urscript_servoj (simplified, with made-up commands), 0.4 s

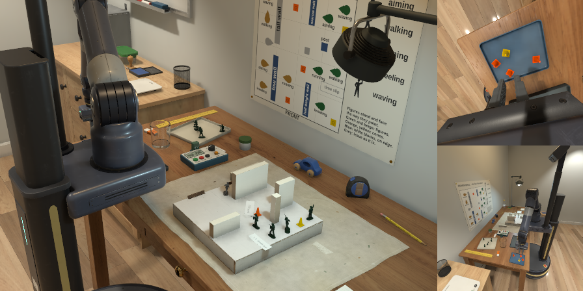R joints -74 60 85 -1 36 -9, 187 450 65, 1 -1 -100, 99 -10 1, 20. Torso joints 566. Base. Camera -451 -1126 861, 54 71 -45, 80 -60 2
servoj([-1.2988, 1.0393, 1.4887, -0.0161, 0.6203, -0.1551])
rq_move(209)
set_torso([0.566])
set_base([0.000, 0.000, 0.0000])

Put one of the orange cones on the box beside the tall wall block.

servoj([-1.2940, 1.1315, 1.4554, -0.0020, 0.5645, -0.1627])
rq_move(216)
